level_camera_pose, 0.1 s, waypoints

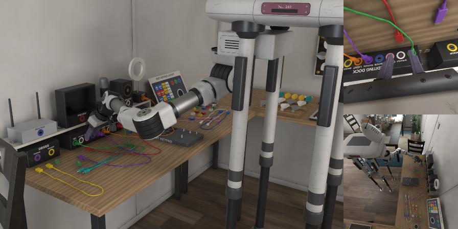R -360 591 1556, -49 82 28, -48 1 -88, 36. Base. Camera 665, 0 30 95, 100 -1 0
R410648639451582528452501412036 B500500500

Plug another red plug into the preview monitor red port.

R410649640451582529451501413033
